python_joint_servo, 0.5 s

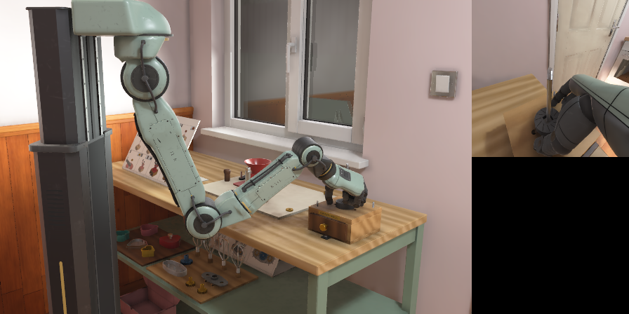R joints -16 14 113 13 -81 33, 625 253 98, 2 54 -84, 100 -4 0, 49, tips 20 9 149, 19 102 150, 8 52 88, -14 50 76. Torso joints 576. Base. Camera 440 -1189 573, -11 97 -23, 99 11 0
arm.servo_j([-0.278, 0.249, 1.970, 0.223, -1.413, 0.574])
arm.gripper.move(0.049)
arm.move_thumb(0.020, 0.009, 0.149)
arm.move_index(0.019, 0.102, 0.150)
arm.move_middle(0.008, 0.052, 0.088)
arm.move_ring(-0.014, 0.050, 0.076)
torso.move(0.576)
base.move(0.000, 0.000, 0.000)

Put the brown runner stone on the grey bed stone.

arm.servo_j([-0.250, 0.251, 1.994, 0.242, -1.443, 0.559])
arm.gripper.move(0.051)
arm.move_thumb(0.020, 0.008, 0.149)
arm.move_index(0.019, 0.104, 0.150)
arm.move_middle(0.008, 0.052, 0.089)
arm.move_ring(-0.014, 0.048, 0.080)
